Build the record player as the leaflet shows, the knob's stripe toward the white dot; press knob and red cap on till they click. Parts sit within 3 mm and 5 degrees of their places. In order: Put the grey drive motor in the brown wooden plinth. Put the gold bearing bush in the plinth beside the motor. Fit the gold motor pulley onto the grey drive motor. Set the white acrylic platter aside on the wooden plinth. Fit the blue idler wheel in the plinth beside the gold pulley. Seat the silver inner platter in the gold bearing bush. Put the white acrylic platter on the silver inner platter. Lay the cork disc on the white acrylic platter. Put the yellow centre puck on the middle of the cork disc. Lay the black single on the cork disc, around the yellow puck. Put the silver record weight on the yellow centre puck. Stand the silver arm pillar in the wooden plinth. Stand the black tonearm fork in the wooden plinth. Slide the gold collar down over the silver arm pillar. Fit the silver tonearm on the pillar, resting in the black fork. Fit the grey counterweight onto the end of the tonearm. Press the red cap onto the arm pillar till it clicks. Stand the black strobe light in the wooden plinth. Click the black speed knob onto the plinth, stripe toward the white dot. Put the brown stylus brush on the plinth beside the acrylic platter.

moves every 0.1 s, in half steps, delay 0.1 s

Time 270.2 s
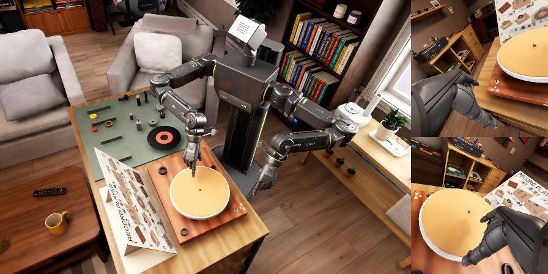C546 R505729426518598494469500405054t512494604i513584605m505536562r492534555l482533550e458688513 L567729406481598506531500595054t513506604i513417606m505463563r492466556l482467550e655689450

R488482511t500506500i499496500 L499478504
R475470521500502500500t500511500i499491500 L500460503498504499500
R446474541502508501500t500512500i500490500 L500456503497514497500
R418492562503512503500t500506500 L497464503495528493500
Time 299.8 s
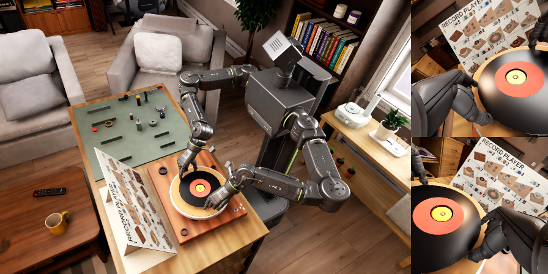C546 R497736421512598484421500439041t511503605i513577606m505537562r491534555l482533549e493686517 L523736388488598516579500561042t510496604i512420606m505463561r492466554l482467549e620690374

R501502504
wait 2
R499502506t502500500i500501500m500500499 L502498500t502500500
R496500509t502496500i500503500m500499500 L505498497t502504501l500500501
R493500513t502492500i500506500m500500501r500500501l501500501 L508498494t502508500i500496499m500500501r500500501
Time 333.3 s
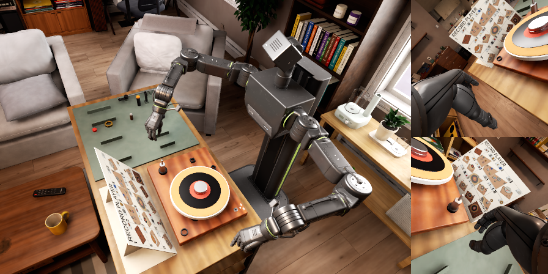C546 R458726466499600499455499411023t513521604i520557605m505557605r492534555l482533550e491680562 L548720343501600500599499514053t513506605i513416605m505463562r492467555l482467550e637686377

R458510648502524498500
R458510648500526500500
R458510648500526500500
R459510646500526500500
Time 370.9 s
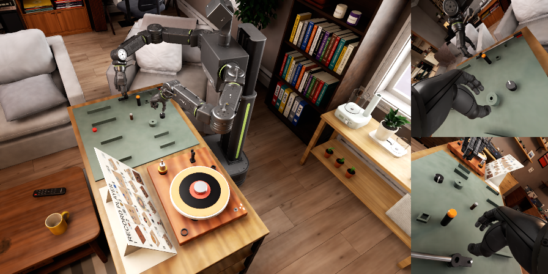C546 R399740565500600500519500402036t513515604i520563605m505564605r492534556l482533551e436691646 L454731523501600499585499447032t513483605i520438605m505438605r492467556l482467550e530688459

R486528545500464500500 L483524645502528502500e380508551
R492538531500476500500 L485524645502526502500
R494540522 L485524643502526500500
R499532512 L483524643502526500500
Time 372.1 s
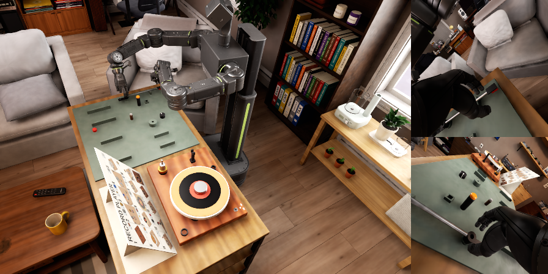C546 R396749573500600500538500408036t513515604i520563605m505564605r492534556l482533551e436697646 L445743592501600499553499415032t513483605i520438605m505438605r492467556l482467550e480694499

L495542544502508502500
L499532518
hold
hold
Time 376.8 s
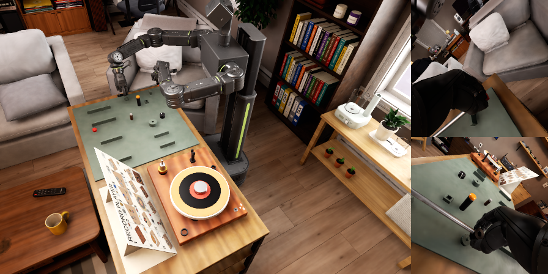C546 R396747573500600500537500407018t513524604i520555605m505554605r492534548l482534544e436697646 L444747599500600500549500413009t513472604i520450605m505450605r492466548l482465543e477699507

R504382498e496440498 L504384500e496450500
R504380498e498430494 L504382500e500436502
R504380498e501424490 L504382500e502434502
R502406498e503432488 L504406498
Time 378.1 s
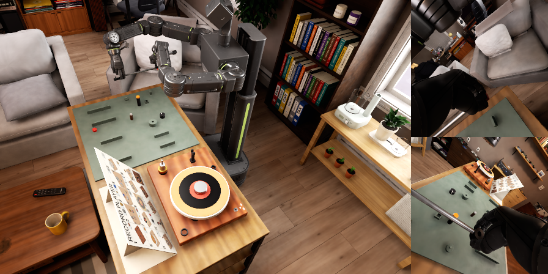C546 R396720572500600500537500407018t513524604i520555605m505554605r492534548l482534544e437679646 L444720599500600500549500413009t513472604i520450605m505450605r491465547l482465543e476682507

B498521526
R507496493502500500500 B496535544
B494546558
B492552565
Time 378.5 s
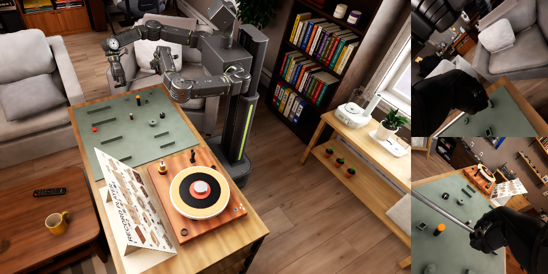C546 R403720550501600499546499411018t513524604i520555605m505554605r492534548l482534544e436679631 L448720581500600500556500417009t513472604i520450605m505450605r491465547l482465543e486682495

B492552565
B493547558
B495536545
B497522528
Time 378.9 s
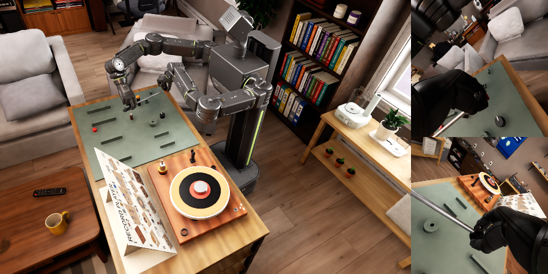C546 R421720510500600501559500419018t513524604i520555605m505554605r492534548l482534544e441679593 L461720548500600500569500428009t513472604i520450605m505450605r491465547l482465543e514682468

B500510514
R494502509 B504511515
B509523530
B513536548
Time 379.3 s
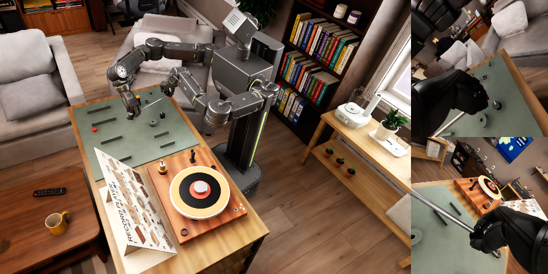C546 R428720497500600500564500423018t513524604i520555605m505554605r492534548l482534544e444679579 L466720538500600500574500432009t513472604i520450605m505450605r491465547l482465543e525682459

B516546560
B517550565
B516548562
B514541554
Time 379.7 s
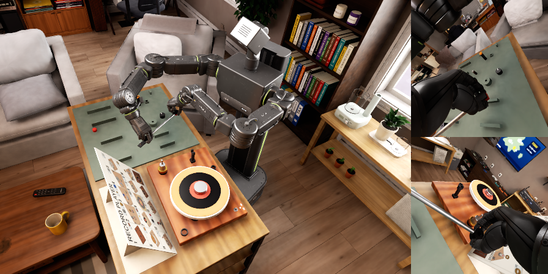C546 R451720451500600501577500437018t513524604i520555605m505554605r492534548l482534544e449679541 L480720497500600501585501447009t513472604i520450605m505450605r491465547l482465543e549682436

B511530540
B506516522
hold
hold
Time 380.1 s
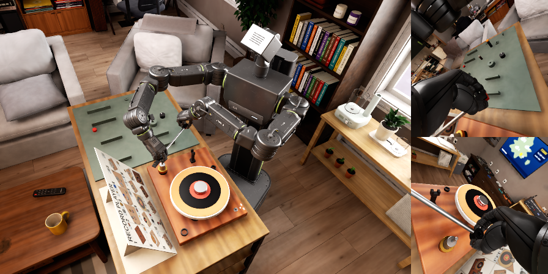C546 R466720430500600501583501445018t513524604i520555605m505554605r492534548l482534544e457679515 L490720479500600500590501456009t513472604i520450605m505450605r491465547l482465543e568682422

hold
hold
Lt502488496i498508497m500506497r500499500
hold
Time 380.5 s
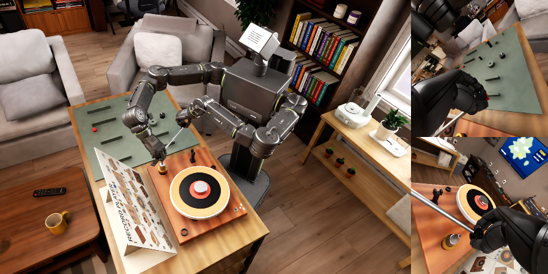C546 R465720432500600500583500444018t513524604i520555605m505554605r492534548l482534544e457679515 L489720481500600500589500455009t513472604i520450605m505450605r491465547l482465543e568682422

hold
hold
hold
hold
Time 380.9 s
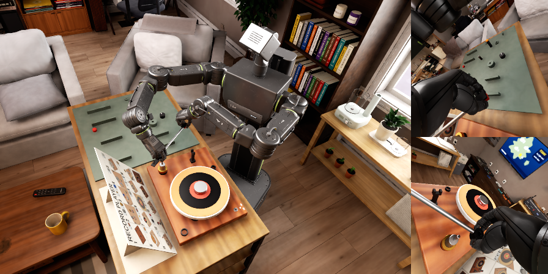C546 R465720431500600500583500444018t513524604i520555605m505554605r492534548l482534544e457679514 L489720480500600500589500455009t513473604i519451605m505451605r491464547l482465543e568682422

R504496501 L506496499
R505488504500504500500 L513488500500504500500
R505478509500510500500 L524480499500510500500
R507480511500522500500 L542482490500522500500
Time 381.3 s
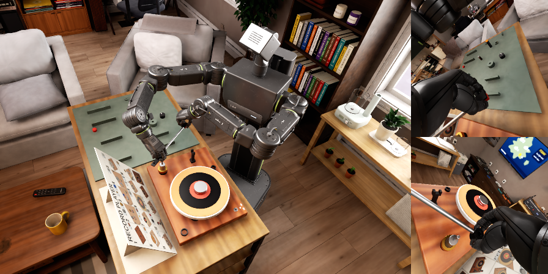C546 R465719431500600500583500444018t513524604i520555605m505554605r492534548l482534544e457679515 L490719480500600500589500454009t513473604i519451605m505451605r491464547l482465543e568682422

R507490511500532500500t499511497i500495499r499501499l500501499 L556490478500532500500
R507500508500538500500 L565500467500538500500
R507504508500540500500 L568506460500540500500
R505508509500542500500 L568510457500542500500
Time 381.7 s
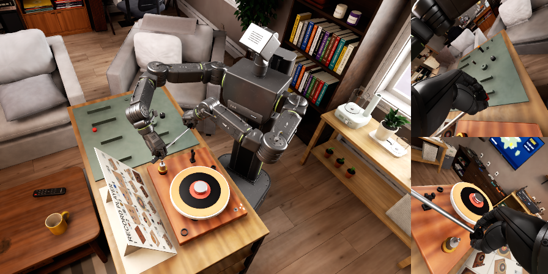C546 R466718433500600500572500430018t512524604i520555605m505554605r491535547l482535543e455678520 L498718477500600500580500440009t513473604i519451605m505451605r491464547l482465543e574683418

R507510511500542500500e491488537 L565512454500544500500
R507512511500542500500e494484533 L562514452498544499500
R508512509498542499500 L558514447498542499500
R505512509498542499500 L553514443500542497500
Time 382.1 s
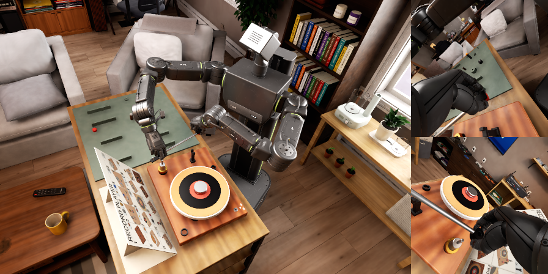C546 R466719434500600500556500417018t512524604i520554605m505554605r491535547l482535543e453676526 L507720470499600500566500425009t513473604i519451605m505451605r491464547l482465543e583689413

R505514509500538500500 L548516444501540498500e538512487
R505528509500528500500 L534530461501530498500e527502491
R505542509 L522542482e517502495
R505536507 L510536498
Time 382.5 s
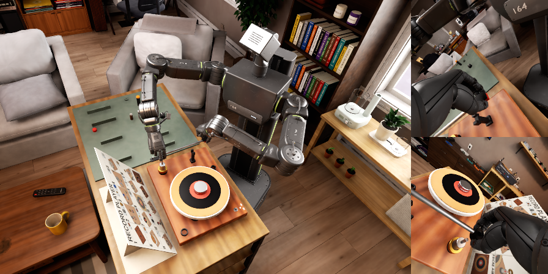C546 R467723435500600500535500406018t512524604i520554605m505554605r491535547l482535543e453674530 L515724461500600500547500412009t513473604i519451605m505451605r491464547l482465543e590692411

hold
hold
hold
Rt501511497r500501500
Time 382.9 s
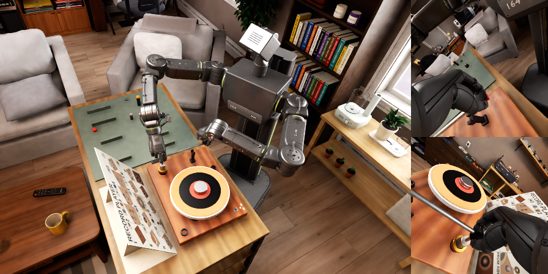C546 R467727436501600500534500406018t512524604i520554605m505554605r491535547l482535543e452675531 L516727461500600500545500411009t513473604i519451605m505451605r491464547l482465543e591692410

hold
R502500501 L503502500
R502504501 L503504500
R503508503 L503508500
R503512503 L502510501
R503512503 L503512503i499507498
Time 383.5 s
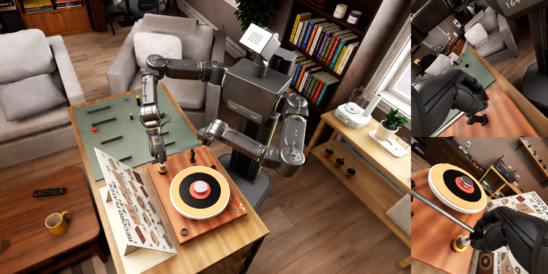C546 R467728436501600500534500406018t512524604i520554605m505554605r491536547l482535543e452676531 L516728461500600500545500411009t513473604i519451605m505451605r491464547l482465543e592693410

R502512501 L503512503
R502512501 L502512501
R502512501 L502512501
R502512501 L503512500
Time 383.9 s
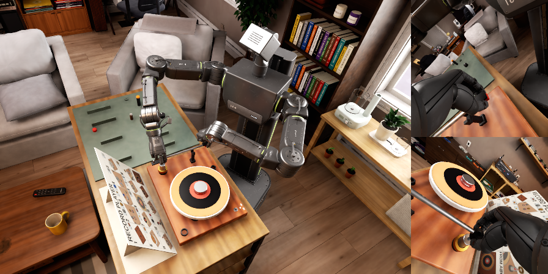C546 R467730436501600500534500406018t512524604i520554605m505554605r491536547l482535543e452677531 L516730461500600500545500411009t513473604i519451606m505451605r491464547l482465543e592694410

R502512501 L503512500
R502512501 L503514500
R503512500 L503514503
R503512500 L503512503
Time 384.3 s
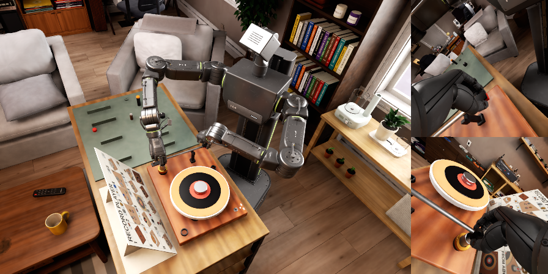C546 R467732436501600500534500406018t512524604i520554605m505554605r491536547l482535543e452678531 L516732461500600500545500411009t513473604i519451606m505451605r491464547l482465543e592695411

R504512501 L503512503
R503512503 L503512500
R503512503e501498496 L503512500
R502510501e501498496 L503510500
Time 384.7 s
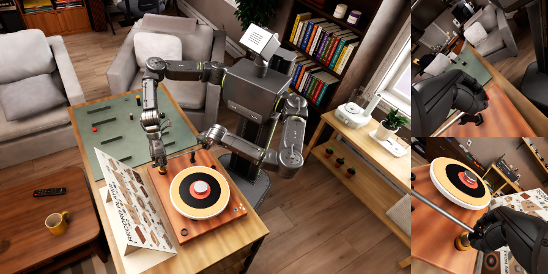C546 R467735436501600500534500406018t513524604i520554605m505554605r491536547l482535543e452679531 L516735461500600500545500411009t513473604i519451606m505451605r491464547l482465543e592697411

hold
hold
hold
Rt501509498i499496499m500496499 Lt501491497i500505498m500504498
Rt500503500i500499500m500499500 Lt500497499i500502499m500501499
